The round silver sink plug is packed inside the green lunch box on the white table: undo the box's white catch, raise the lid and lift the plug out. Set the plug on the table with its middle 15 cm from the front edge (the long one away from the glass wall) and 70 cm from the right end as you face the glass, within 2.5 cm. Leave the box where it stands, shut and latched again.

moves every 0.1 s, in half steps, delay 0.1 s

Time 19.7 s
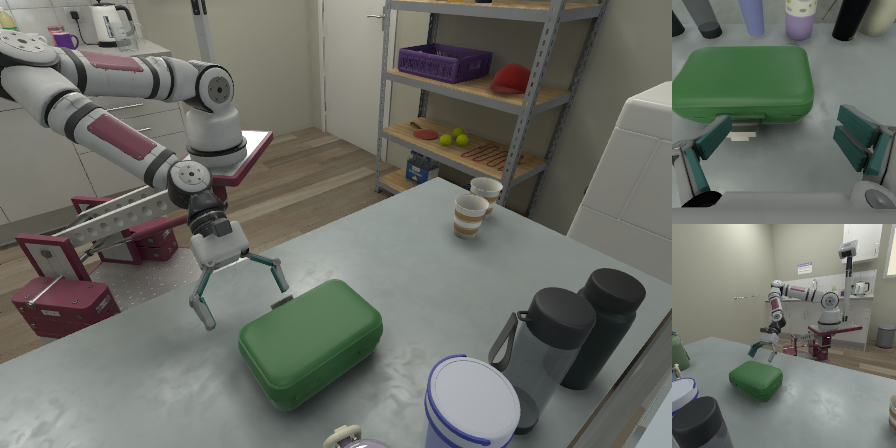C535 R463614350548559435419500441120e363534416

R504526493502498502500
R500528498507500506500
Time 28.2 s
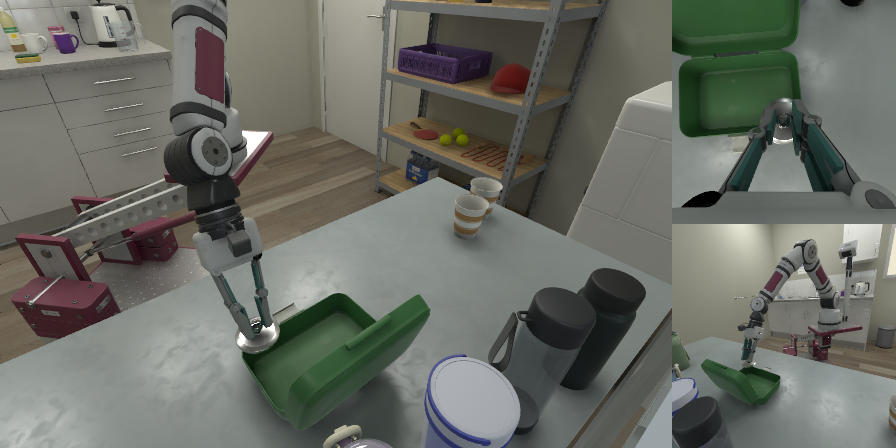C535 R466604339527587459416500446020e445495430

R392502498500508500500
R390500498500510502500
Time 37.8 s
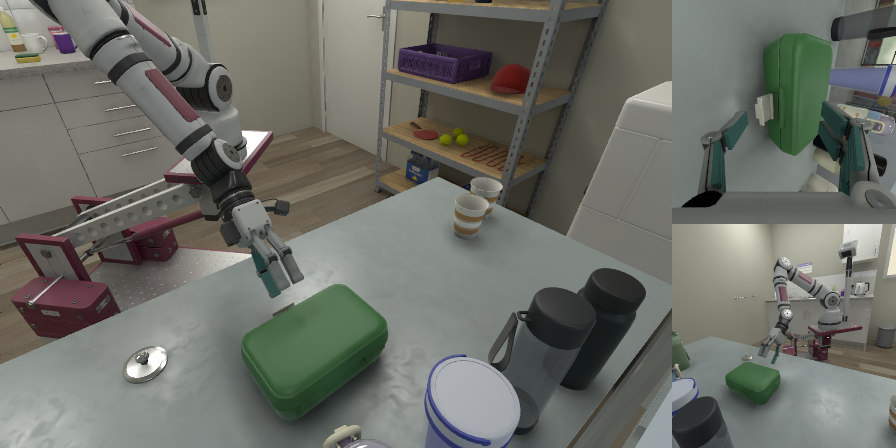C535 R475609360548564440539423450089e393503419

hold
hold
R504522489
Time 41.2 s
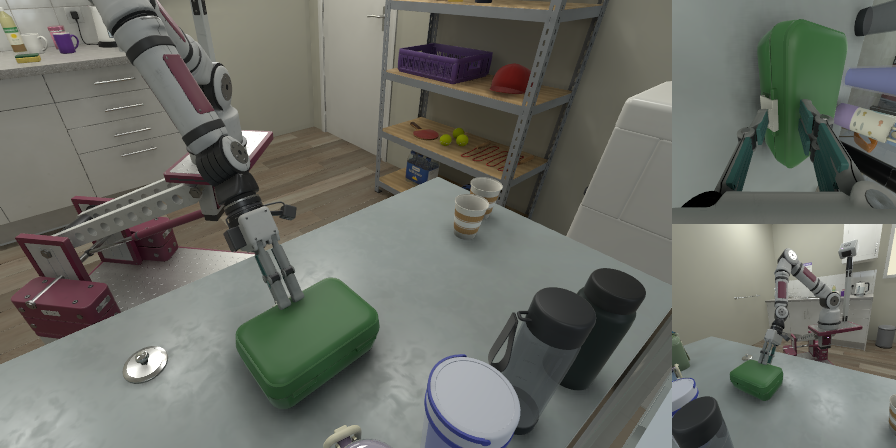C535 R476611358540576448547435440038e408496422

hold
R497502504502500502513
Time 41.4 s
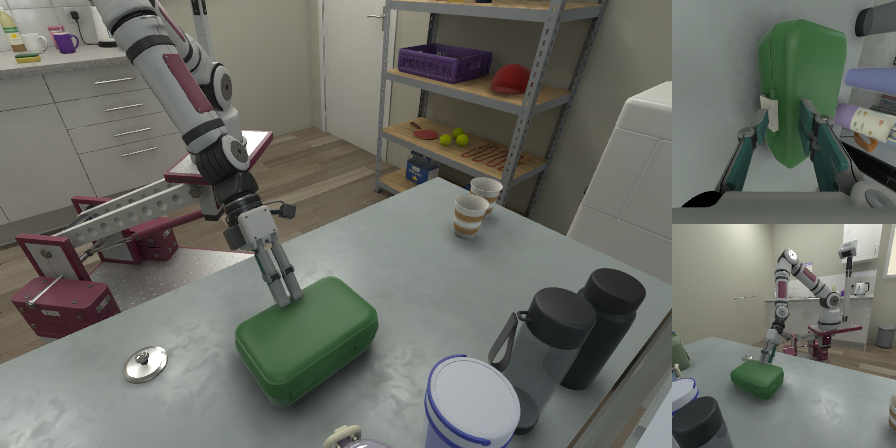C535 R476611358540576449547435440038e408496422

hold
hold
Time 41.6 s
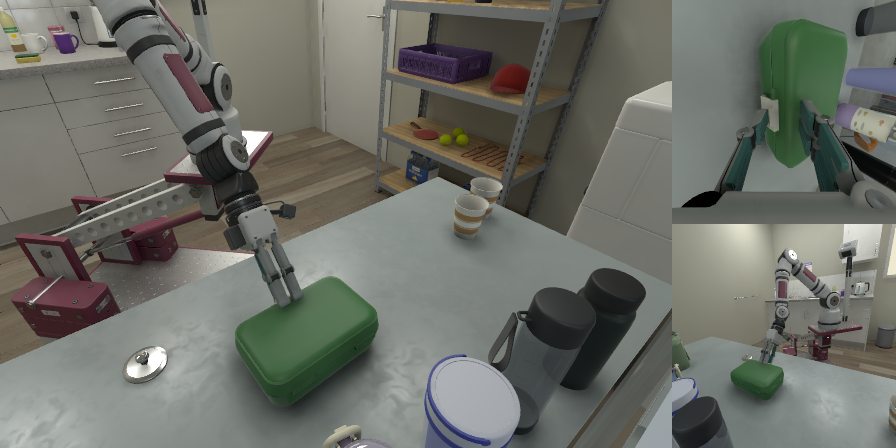C535 R476612358539576449547435440051e409496422

hold
R497490505500500500513
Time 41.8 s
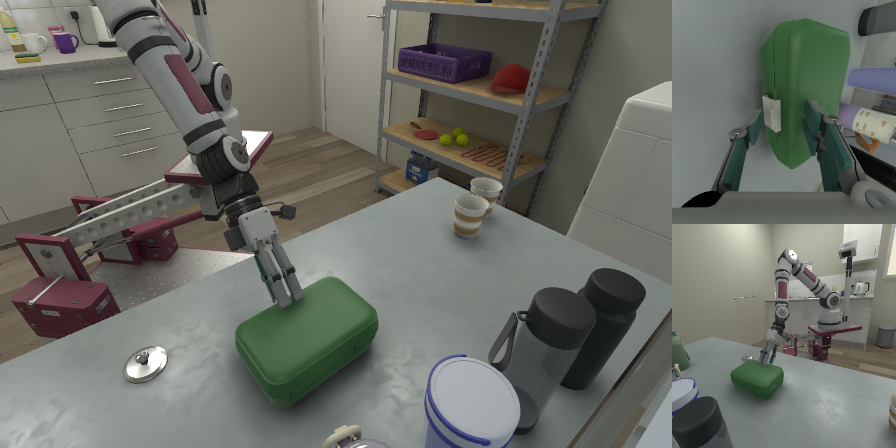C535 R476612358539577449547436440051e409496422

R489476514
R478458528500500498527
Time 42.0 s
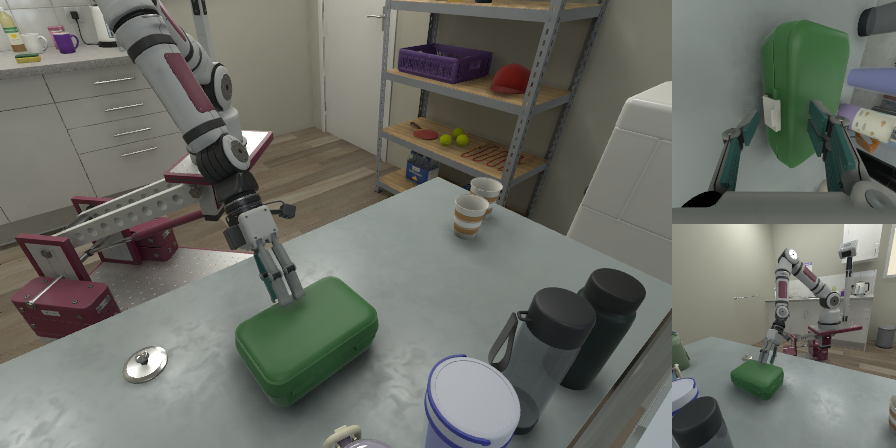C535 R475610360539576449547436440064e408494424

R469440541
R462430547498500498535
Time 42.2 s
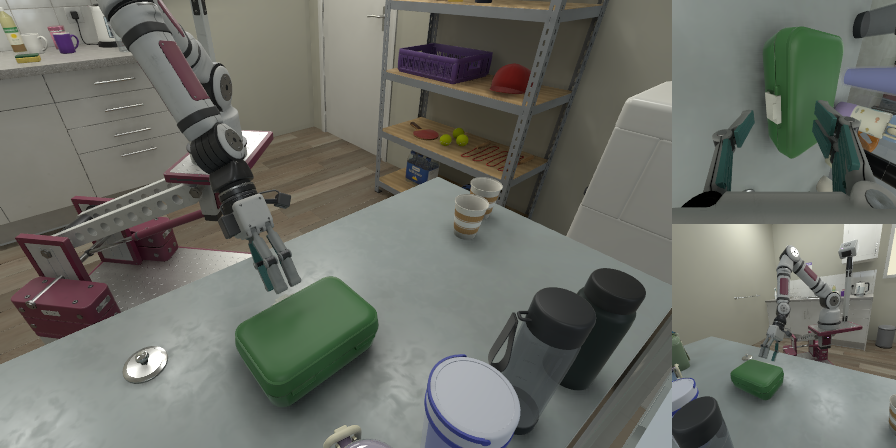C535 R472604364540576449547435440089e405488429

R461430549496500497500
R464440544496500497521
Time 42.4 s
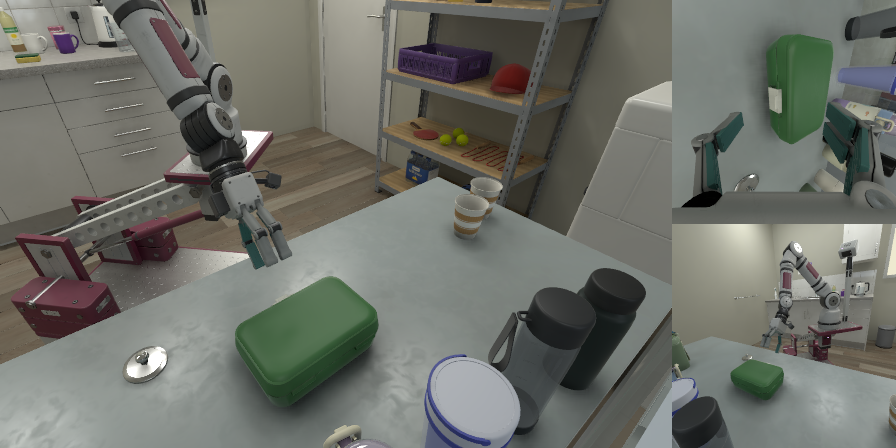C535 R467597369540575448546434441110e400483437

R475456534
R486474520
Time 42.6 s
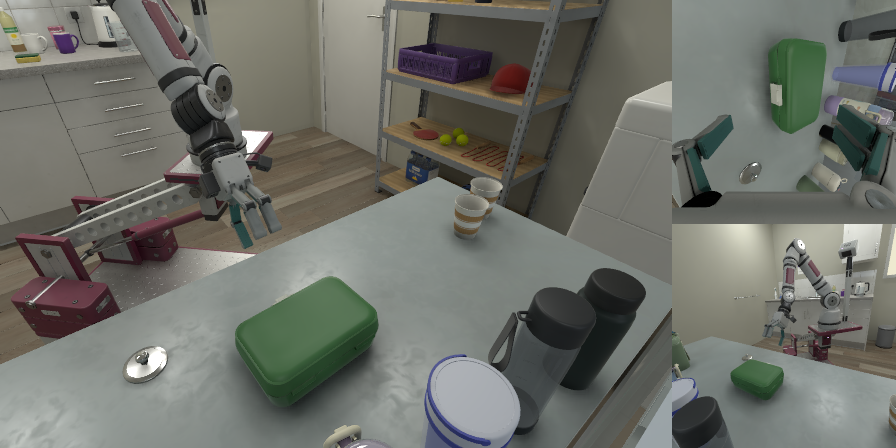C535 R465592372541575447546433441120e399480441

R494486509
hold
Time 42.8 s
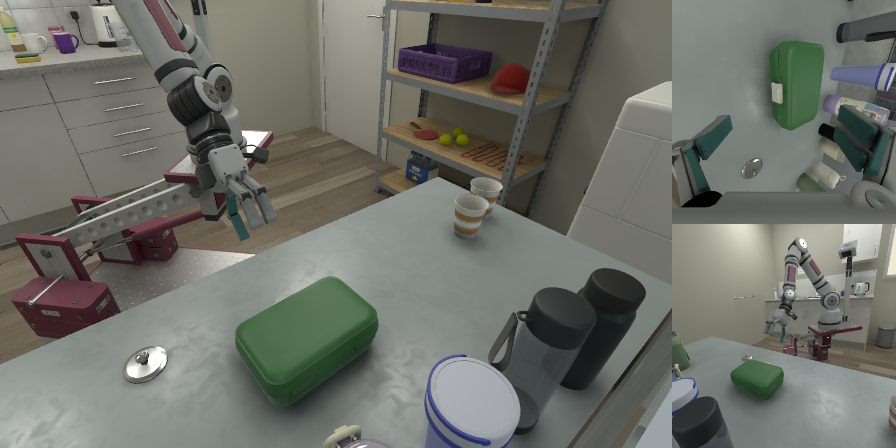C535 R464591374541575447546433441120e397478445

hold
hold
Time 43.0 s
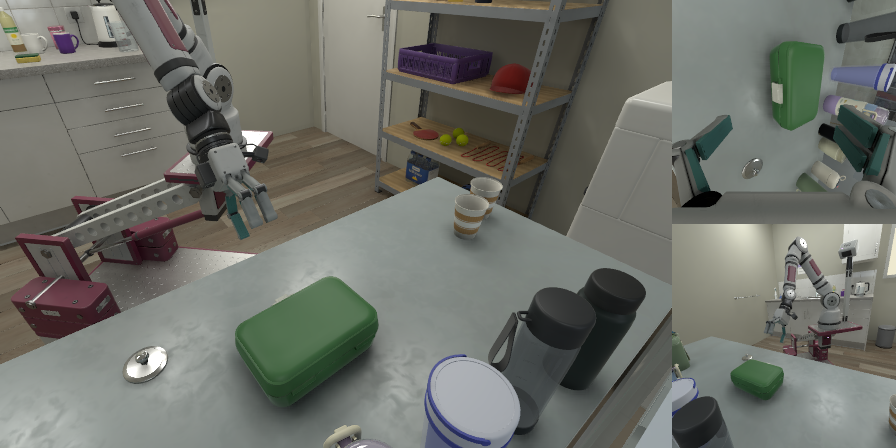C535 R464590374541575448546433441120e397478445

hold
hold
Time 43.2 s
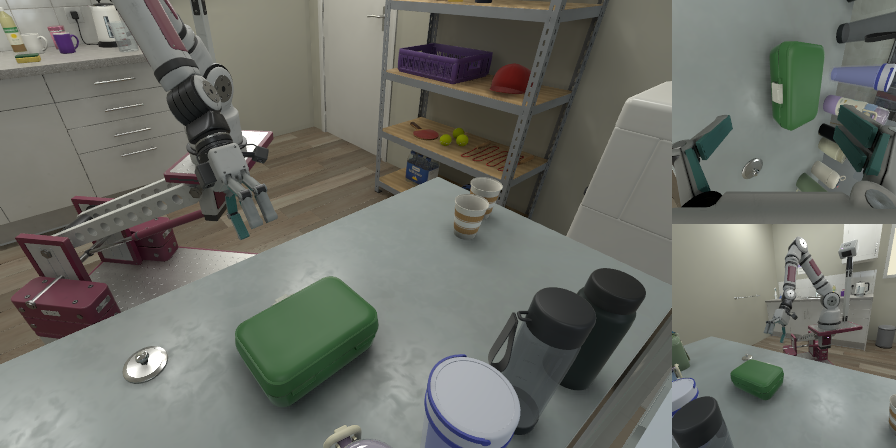C535 R464590374541575448546433441120e397478445

hold
hold
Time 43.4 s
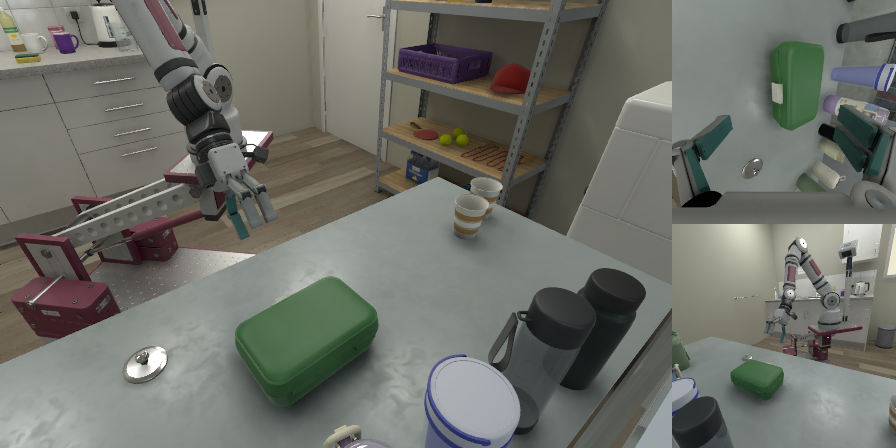C535 R464590374541575448546433441120e397478445

hold
hold
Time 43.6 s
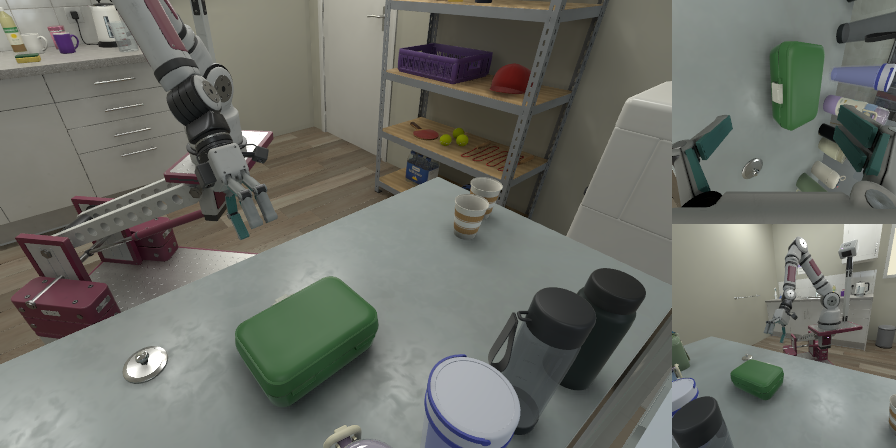C535 R464590374541575448546433441120e397478445

done
